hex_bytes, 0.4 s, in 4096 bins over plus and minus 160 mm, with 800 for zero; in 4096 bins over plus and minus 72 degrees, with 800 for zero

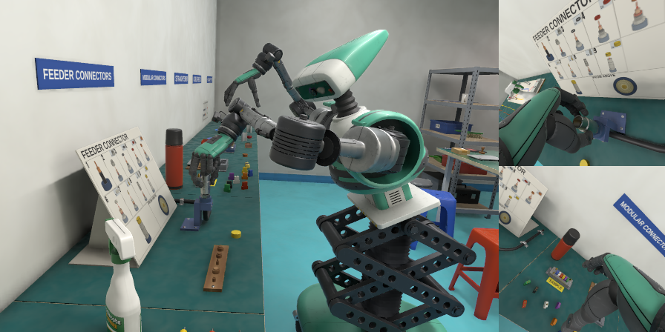R -21 87 1347, 1 100 -1, -100 0 -6, 96, tips 15 -12 123, 21 106 124, 4 106 125, -13 107 122, -28 104 102. L -109 277 926, -1 100 -2, 78 2 63, 26, tips 15 -26 124, 24 -67 125, 6 -67 125, -10 -40 66, -21 -39 59. Camera 1075, 1 24 97, 100 -5 0

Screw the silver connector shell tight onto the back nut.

8018008008008008000008008008008008008008008008008008008008008008008047F98137F87FDA3DEEE81872E7B77ED85F7E180085C7D58048027EF8018017EC
